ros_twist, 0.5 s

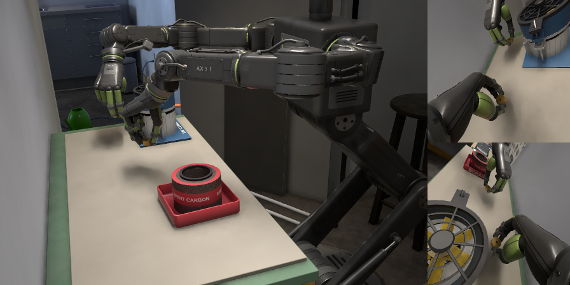R 586 -127 102, -1 0 -100, 34 94 0, 18, tips 15 29 124, 24 62 126, 6 61 125, -10 41 57, -22 42 51. L 544 85 90, 0 -1 -100, -71 70 -1, 17, tips 15 -30 124, 23 -62 125, 5 -62 125, -10 -43 56, -22 -42 51. Base. Camera 672 1103 486, -26 -89 -38, -95 30 -4

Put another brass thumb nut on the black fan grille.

right_twist: {linear: {x: -0.060, y: -0.060, z: 0.177}, angular: {x: -0.01, y: 0.00, z: -0.43}}
right_gripper: {position: 0.003}
right_thumb: {thumb_x: 0.000, thumb_y: 0.000, thumb_z: 0.000}
right_index: {index_x: 0.000, index_y: 0.000, index_z: 0.000}
right_middle: {middle_x: 0.000, middle_y: 0.000, middle_z: 0.000}
right_ring: {ring_x: 0.000, ring_y: 0.000, ring_z: 0.000}
right_little: {little_x: 0.000, little_y: 0.000, little_z: 0.000}
left_twist: {linear: {x: -0.064, y: -0.145, z: 0.143}, angular: {x: -0.02, y: 0.00, z: 0.03}}
left_gripper: {position: 0.003}
left_thumb: {thumb_x: 0.000, thumb_y: 0.000, thumb_z: 0.000}
left_index: {index_x: 0.000, index_y: 0.000, index_z: 0.000}
left_middle: {middle_x: 0.000, middle_y: 0.000, middle_z: 0.000}
left_ring: {ring_x: 0.000, ring_y: 0.000, ring_z: 0.000}
left_little: {little_x: 0.000, little_y: 0.000, little_z: 0.000}
cmd_vel: {linear: {x: 0.000, y: 0.000}, angular: {z: 0.000}}
